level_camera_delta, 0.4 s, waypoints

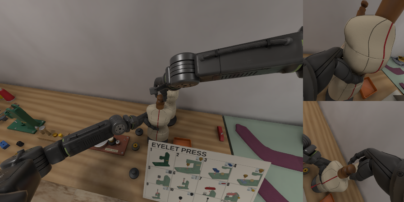R 36 343 349, 1 100 2, -34 -2 94, 10, tips 2 22 105, 24 52 106, 5 38 59, -9 35 52, -18 34 46. L 34 525 347, 86 47 -21, -24 0 -97, 58, tips 12 -7 105, 18 -81 107, 3 -74 106, -11 -76 103, -23 -76 91. Base. Camera 709, 0 73 69, 100 0 0

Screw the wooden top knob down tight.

R500500500499500500490t514511497i491491496m500500499r500500500l501500499 L500500501500499500485t501473495i501504501m500510499r500504500l500500500 B500500500
